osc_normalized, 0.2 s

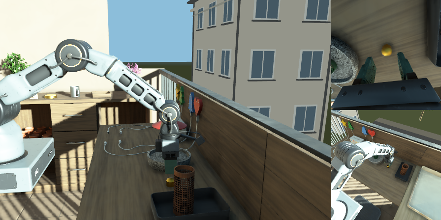R 617 -75 69, 4 0 -100, -13 -99 -1, 52. Camera 474 -942 456, 14 97 -22, 99 -14 1

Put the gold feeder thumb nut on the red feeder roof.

[0.002, -0.005, -0.099, 0.011, 0.042, 0.001, -0.10]
